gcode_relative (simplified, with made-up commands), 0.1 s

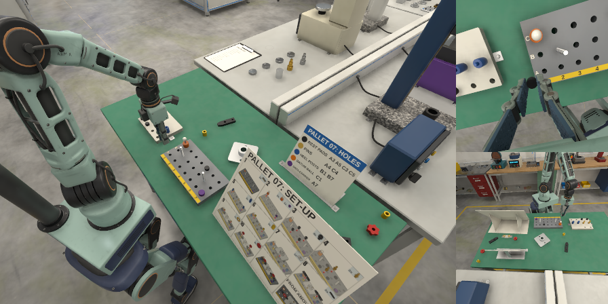R 356 45 962, 1 1 -100, -41 -91 -1, 19. Base. Camera -94 -503 1655, 56 31 -77, 47 -88 -2

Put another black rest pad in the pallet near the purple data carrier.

G91 G1 X-9.2 Y-20.3 Z-0.6 A0.0 B0.0 C0.0 S0.0
